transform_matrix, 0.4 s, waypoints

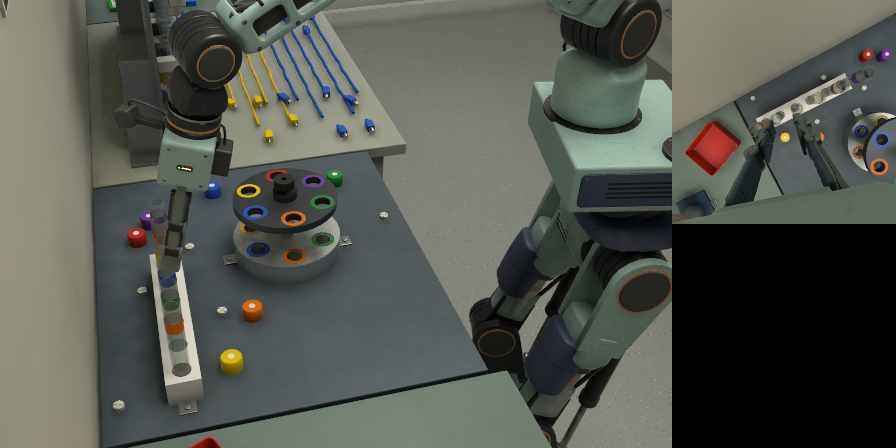R 652 284 202, 24 0 -97, 1 -100 0, 34. Camera 463 1125 853, -2 -80 -59, -100 3 -1
matrix: 0.970 0.009 0.242 0.652 0.009 -1.000 0.002 0.284 0.242 0.001 -0.970 0.202; gripper: 0.034

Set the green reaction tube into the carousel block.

matrix: 0.943 0.212 0.258 0.660 0.205 -0.977 0.054 0.300 0.263 0.002 -0.965 0.195
